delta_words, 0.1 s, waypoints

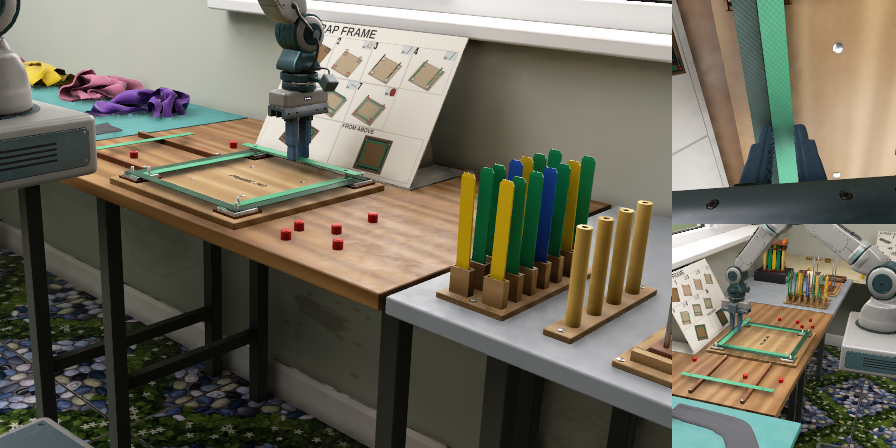R -60 377 1591, 0 100 0, -70 0 -71, 18. Base. Camera 422, 1 31 95, 100 -3 0

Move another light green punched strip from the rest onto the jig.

R down 8 cw 1 close 18 B500500501
